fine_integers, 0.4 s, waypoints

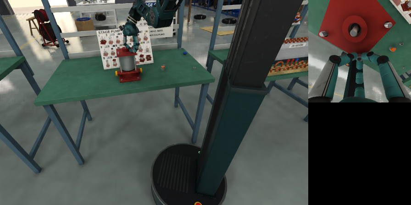R 450 -347 993, -4 -1 -100, -83 -55 4, 12, tips 0 -15 153, 12 7 152, -12 7 153. Base. Camera 64 584 1328, 21 -76 -62, -97 -25 -3
44987,-34718,99263,27465,-14697,-409,1189,0,-1487,15267,1183,683,15217,-1230,710,15304,0,0,0

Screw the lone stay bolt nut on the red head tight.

45088,-34775,99228,18509,-25182,-492,0,0,-352,14725,-61,-64,14469,262,-235,14413,1,0,-3
